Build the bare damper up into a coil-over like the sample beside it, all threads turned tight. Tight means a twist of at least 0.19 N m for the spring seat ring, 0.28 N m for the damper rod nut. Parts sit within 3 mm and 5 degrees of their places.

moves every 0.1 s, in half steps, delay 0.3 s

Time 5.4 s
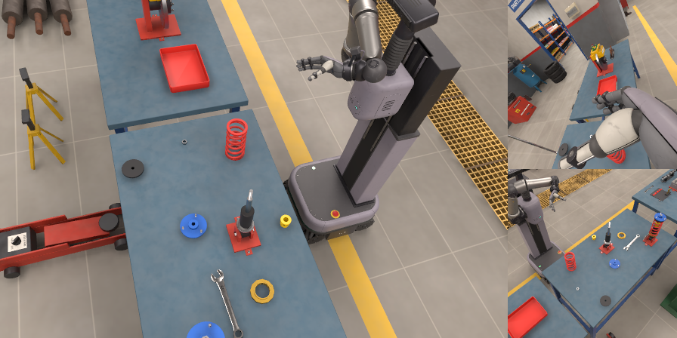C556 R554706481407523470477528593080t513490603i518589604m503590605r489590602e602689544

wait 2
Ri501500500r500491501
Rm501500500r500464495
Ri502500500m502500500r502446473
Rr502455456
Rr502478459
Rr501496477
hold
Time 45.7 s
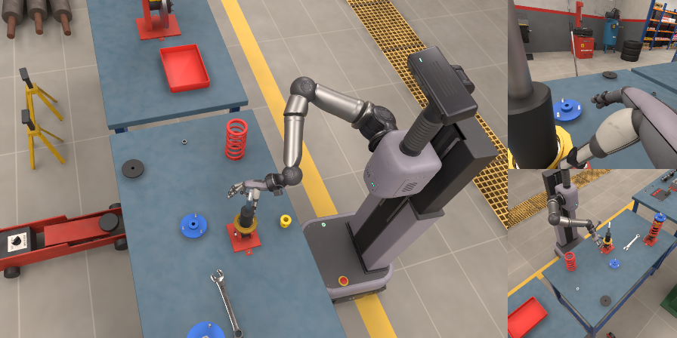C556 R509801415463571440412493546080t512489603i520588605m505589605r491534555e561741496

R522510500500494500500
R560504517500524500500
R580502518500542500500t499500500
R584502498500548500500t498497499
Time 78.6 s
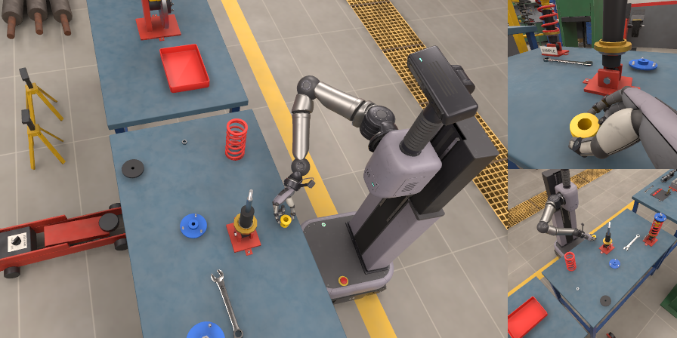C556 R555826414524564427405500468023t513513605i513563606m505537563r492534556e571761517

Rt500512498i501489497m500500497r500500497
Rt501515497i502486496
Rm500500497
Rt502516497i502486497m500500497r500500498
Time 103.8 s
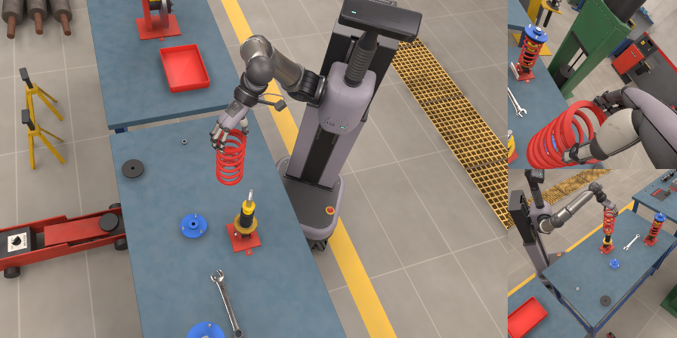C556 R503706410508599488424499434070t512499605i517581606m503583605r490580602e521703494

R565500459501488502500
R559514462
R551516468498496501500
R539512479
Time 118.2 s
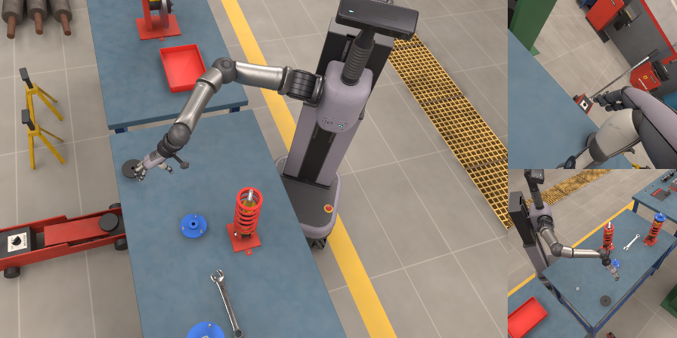C556 R434799438500600498404500472080t513483600i517592603m503596602r489596599e492743512

R423558578488518499500
R435548566488514499500
R446538554491512500500
R462526537494508501500
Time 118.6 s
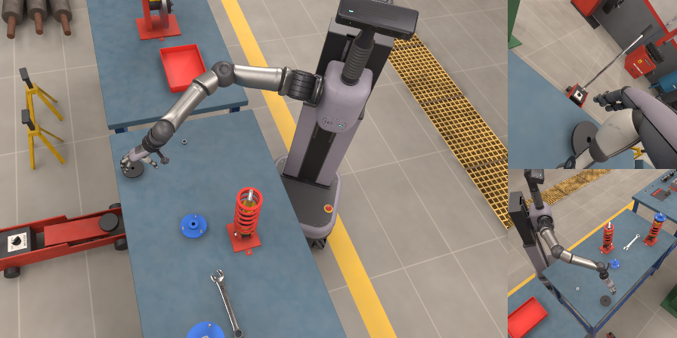C556 R420809450501600493402500483080t513483600i517592603m503596602r489596599e492747512

R477516525496506500500
hold
R498502505498502501500
hold
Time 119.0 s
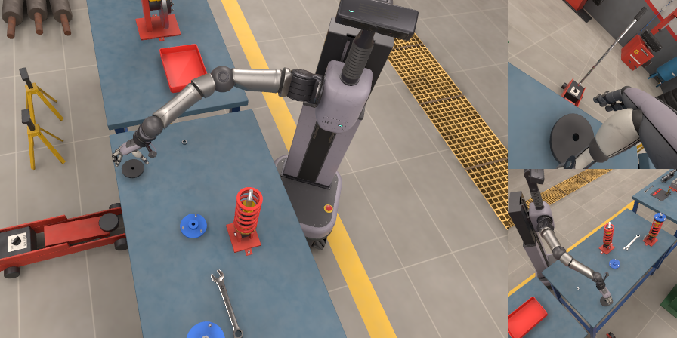C556 R410817460501599488401500490080t513483600i517592603m503596602r489596599e492751510

hold
hold
hold
R504502503
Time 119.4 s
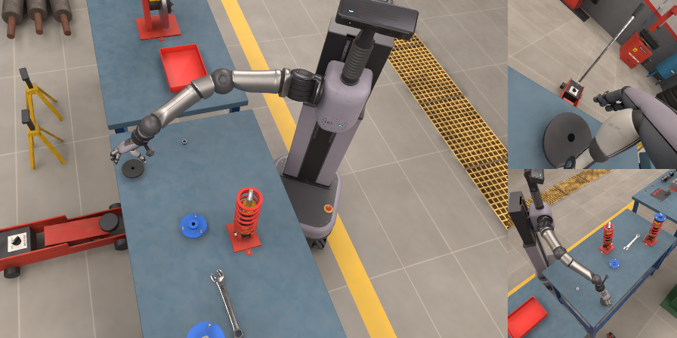C556 R408818461501599486400500492080t513483600i517592603m503596602r489596599e492752509

R504508504
R506522508
R506532508
R507542505
R507544501
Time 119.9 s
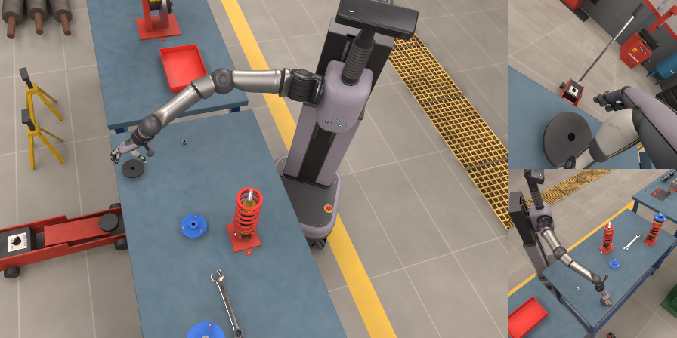C556 R408819462501599486400500492080t513483600i517592603m503596602r489596599e492752509

R505540497
R504532496
R504520494
R504510496
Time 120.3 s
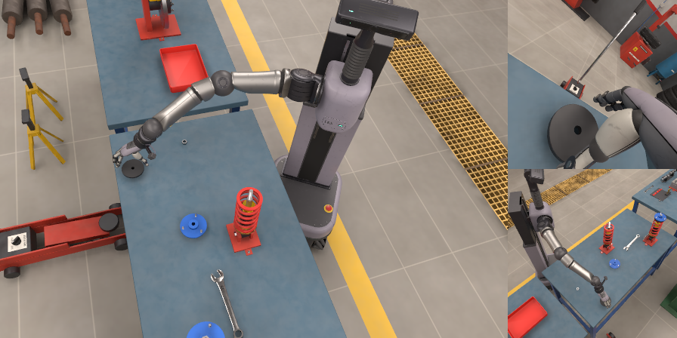C556 R409826463501599486400500492080t513483600i517592603m503596602r489596599e492755507

hold
hold
hold
Rt500506503i500493502m500496503r500495503
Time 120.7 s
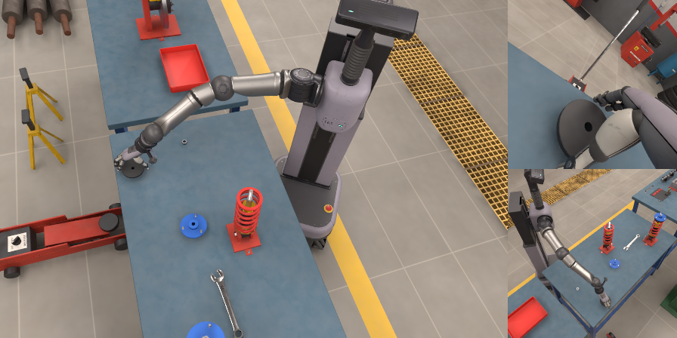C556 R409830462501599486400500492080t513483600i517592603m503596602r489596599e492757505

hold
Rt500506503m500496503r500495503
R503498501t500506502i501502499m500495501r500494501
Rm500494501r500494500
Rt499500500r500495500
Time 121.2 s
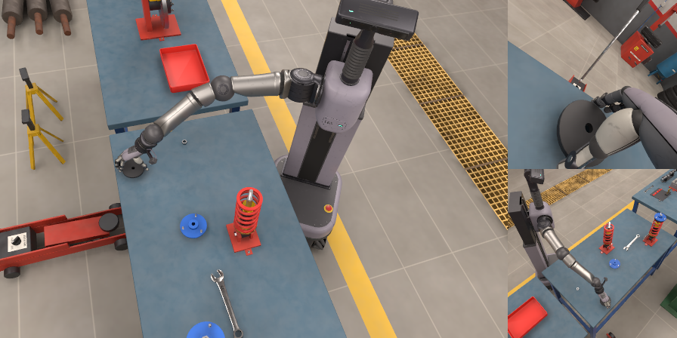C556 R409830462501599486400500492080t513488603i517583606m503592604r489592602e492757505

Rt500499500m500494501r500495500
Rm500495500r500494500
Rm500495500
Rt500501500m500501500r500498500
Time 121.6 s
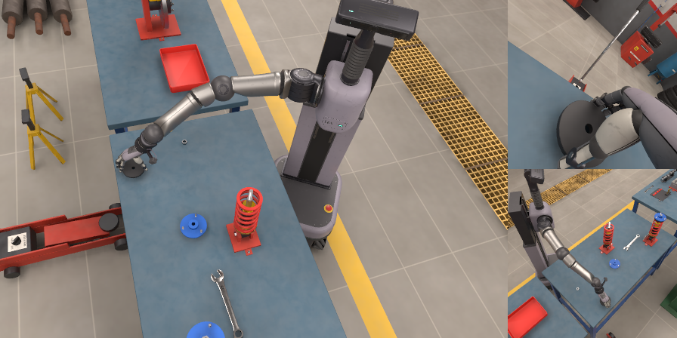C556 R409830462501599486400500492080t513489603i518584606m503586605r489585602e492757505

Rt500511503i500497501m500499500
Rt500522504i500492502m500495500
Rt500528504i499487502m500492500
Rm500491500
Rt500527503i499485502m501488500r500496500
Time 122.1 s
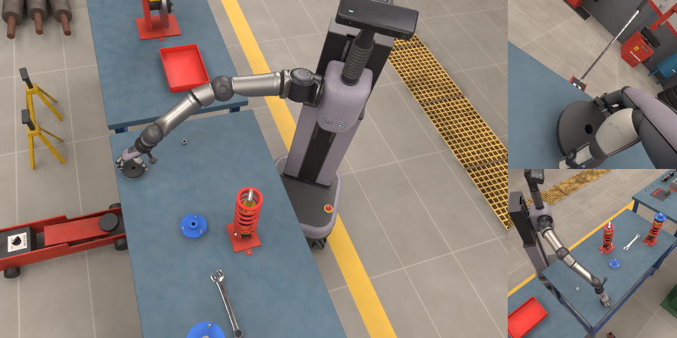C556 R409830462501599486400500492080t513490603i518584606m503584605r489581602e492757505

Rm501487500r500495501
Rr500495501
Rt499526502i500486501m500488500r501495501
hold
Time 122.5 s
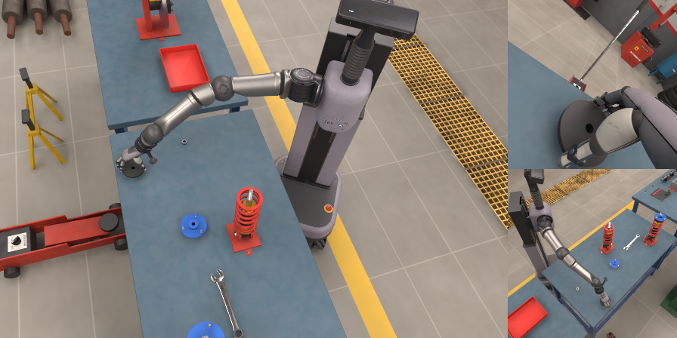C556 R409830462501599486400500492077t514493604i517582606m503583605r489580602e492757505

Rr501497500
hold
R503494501
R504488500
R505476497
R511462495500498500500
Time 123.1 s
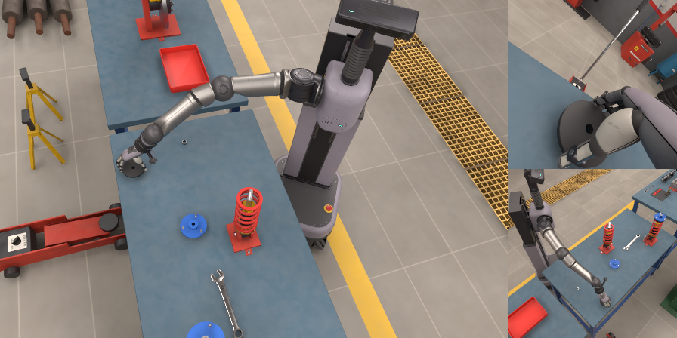C556 R409830462501599487400500492076t514493604i518580606m503583605r490580602e492757505

R521444488500494500500
R530432480500490500500
R547422468500486500500
R560416459500484500500
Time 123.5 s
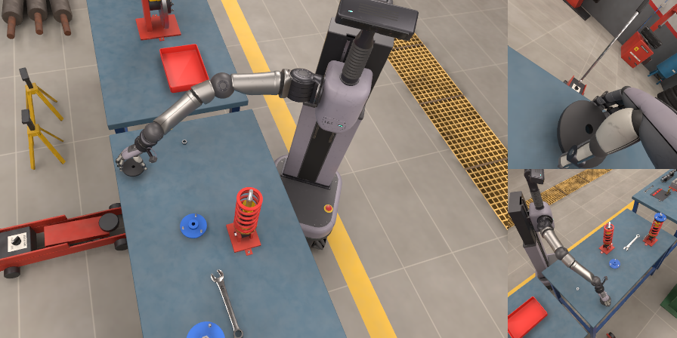C556 R410825461501599487400500491076t514493604i518580606m503583605r490579602e492753508

R573412448500480500500
R579410443498478501500t498526502i500488501r500496500
R584410440498476501500
R588410439500476500500
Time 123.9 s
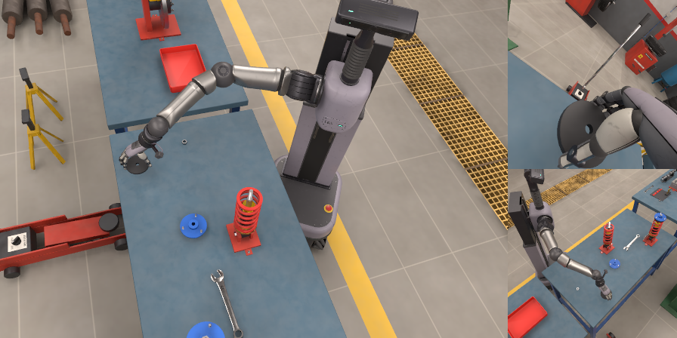C556 R419812455503599487402500482076t514493604i518580606m503583605r490579602e492751519

R591410439500478500500
R591412441500478500500
R592414443500480500500
R594416447500482500500
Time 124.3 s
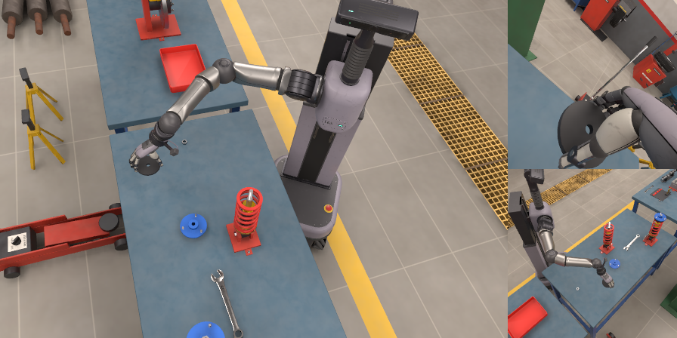C556 R431800446504599487404500470076t513493604i518580606m503583605r489579602e492753523

R597416448500484500500
R599418448499484498500
R599418448499484498500
R600418450501486497500
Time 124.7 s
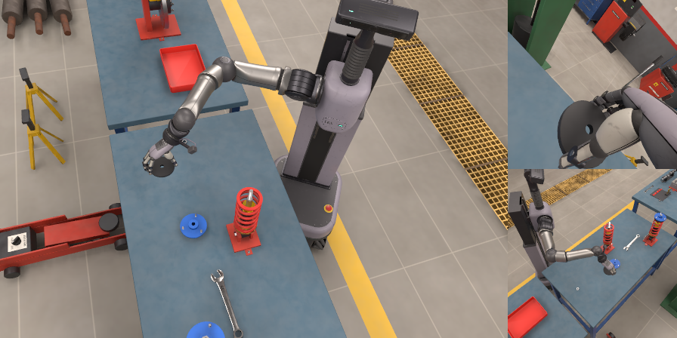C556 R448784435505599487409499459076t513493604i518580606m503583605r489579602e492750522

R600418450502486499500
R600418450500484500500
R601420448500482500500e514442460
R601422448500482500500
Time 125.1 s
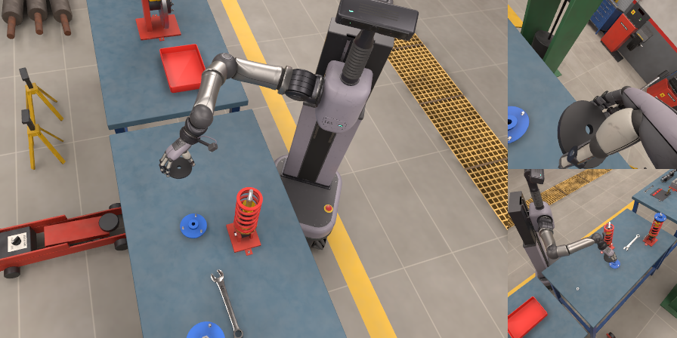C556 R463772428507599488412500452076t513493604i518580606m503583605r489579602e492744519

R602424445500480500500t500526503
R602424445500478500500
R602424445500476500500
R601426448500474500500
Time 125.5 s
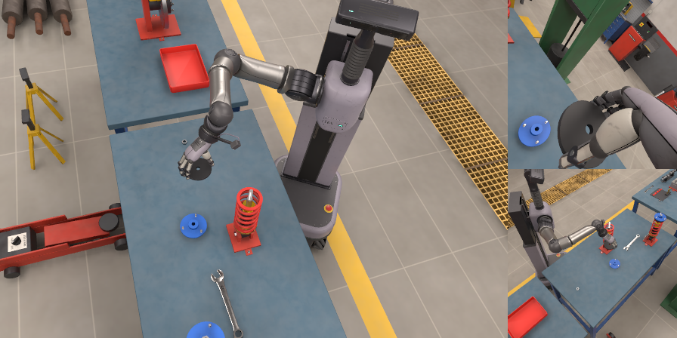C556 R479759419508599489417500444076t513493604i518580606m503583605r489579602e495733513

R598430449500474500500
R590434453500476500500
R578444459499480498500
R564454466499484498500
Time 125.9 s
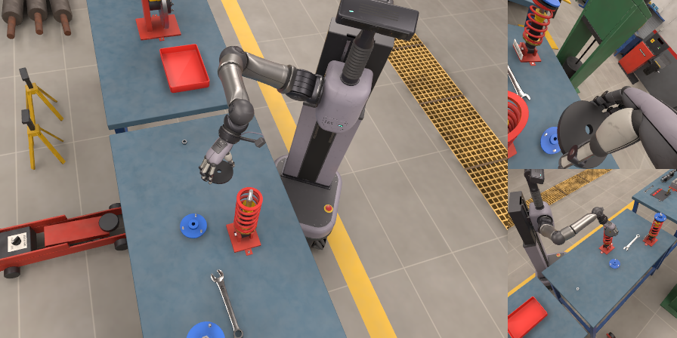C556 R496747410509599490426500433076t513493604i518580606m503583605r489579602e499723504

R547468477
R530478485498494501500
R517488494
Rt500525503i499489501
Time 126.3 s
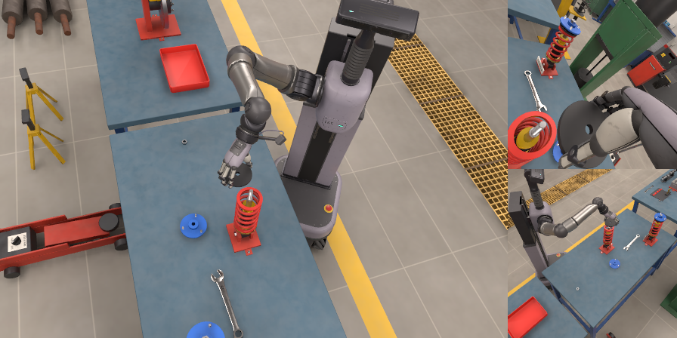C556 R509737403511599491435501424076t513493604i518580606m503583605r489579602e506715496

hold
hold
R506502499
R511510495503500501500
R518524491
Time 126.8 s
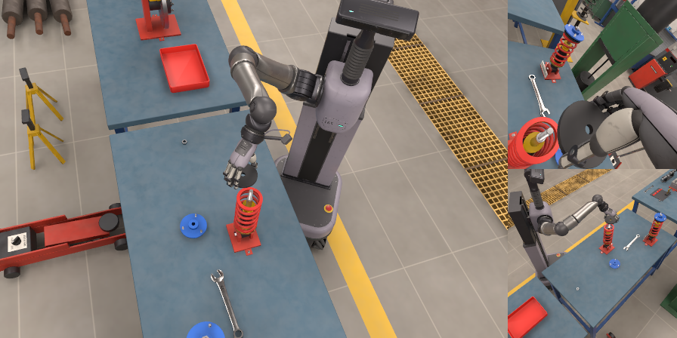C556 R511736402510599491435500424076t513492604i518580606m503583605r489579602e507714495

R527536487505500502500
R533546486506500504500
R535548485506500504500
R530544488
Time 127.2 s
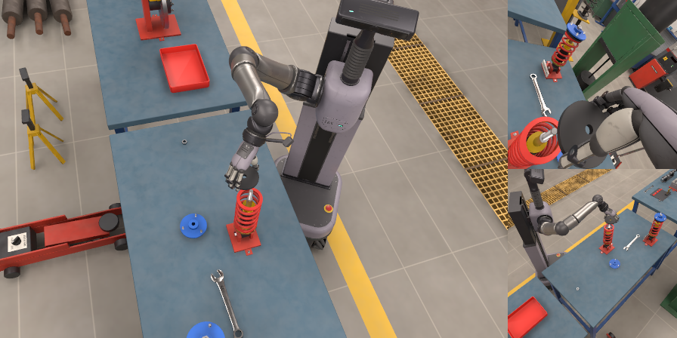C556 R513739400510599492435501424076t513492604i517580606m503583605r489579602e507714494

R522536491503500501500
R512524496
R506514499
hold
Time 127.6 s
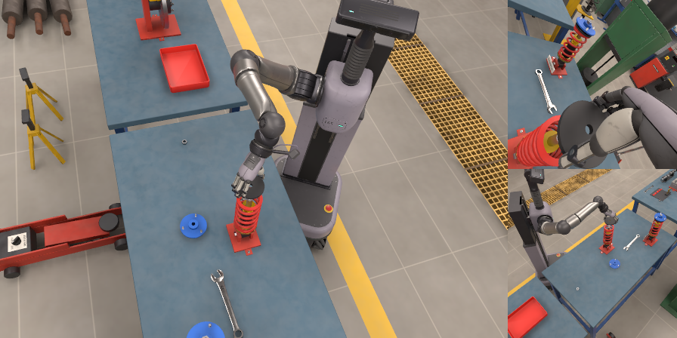C556 R518746398509600495435502424076t513492604i517580606m503583605r489579602e508714491

hold
hold
R503500501
R503502501
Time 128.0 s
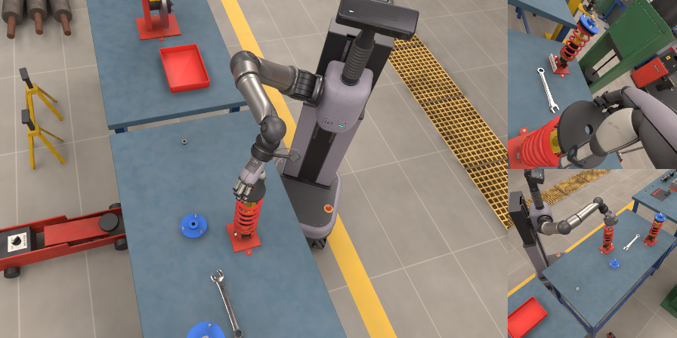C556 R518749398509600496435502424076t513492604i517580606m503583605r489579602e508715490

R503506501
R502510499t500524503r501496500
R502512499
R503512501
R503512501
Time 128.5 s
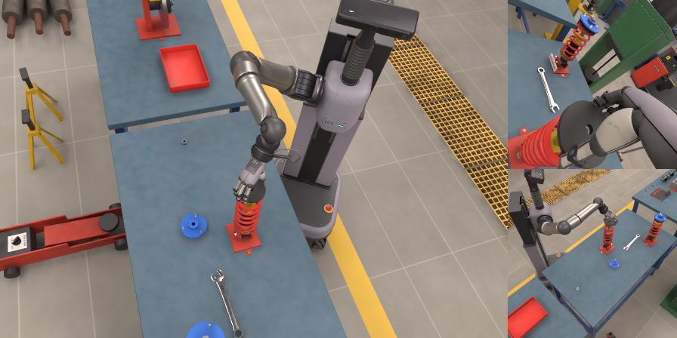C556 R518750398509600496435502424076t513492604i517580606m503583605r489579602e508715490

R503512501
R503512501
R501512502
R501512502
